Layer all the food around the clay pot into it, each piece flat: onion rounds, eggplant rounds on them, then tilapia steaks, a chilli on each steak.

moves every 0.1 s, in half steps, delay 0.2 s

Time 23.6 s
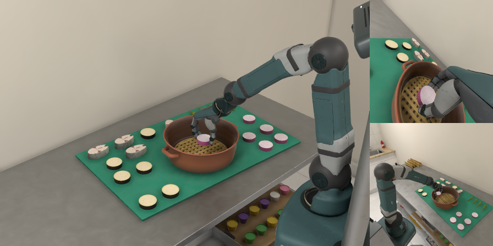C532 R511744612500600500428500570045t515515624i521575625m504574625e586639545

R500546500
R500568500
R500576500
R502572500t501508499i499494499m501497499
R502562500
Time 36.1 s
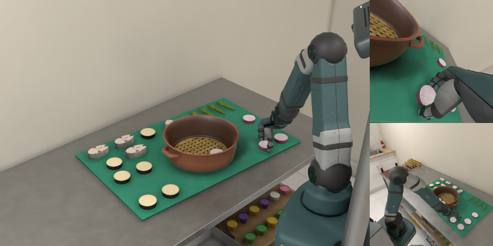C532 R570768640500600500479500598051t515513625i521579625m504579625e590643564

Ri500501500m500495500
Rt500502500i500499500m501500500
Rt500508499i500496499
Rt500511499i500494499m500500499
Rt500509499m500498499
Ri500494499m500496499
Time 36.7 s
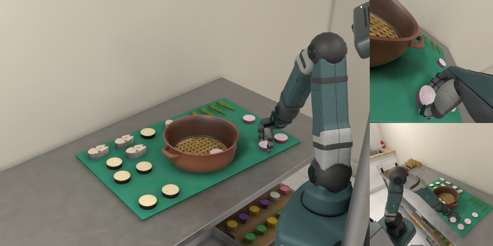C532 R570768640500600500479500598047t515514624i521576625m505576625e590643564

hold
R500494500
R500488500
R500474500
R496458498500498500500
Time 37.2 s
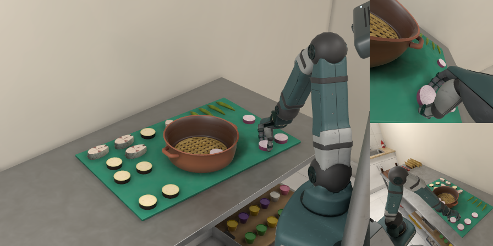C532 R570768640500600500479500598046t515515624i521576625m504575625e590643564

R484432495500496500500
R468416489500492500500
R445412484500484500500
R427418478500480500500
R411432473500476500500
